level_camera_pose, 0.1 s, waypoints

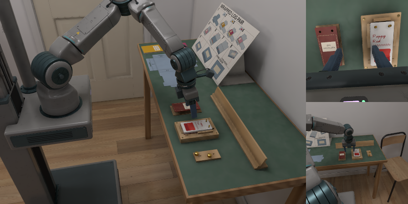R 149 649 801, 21 98 4, 19 0 -98, 66. Base. Camera 715, 0 61 79, 100 0 0
R537662450521598504519500402066 B500500500

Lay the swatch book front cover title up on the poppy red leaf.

R534663458542591508519501402070
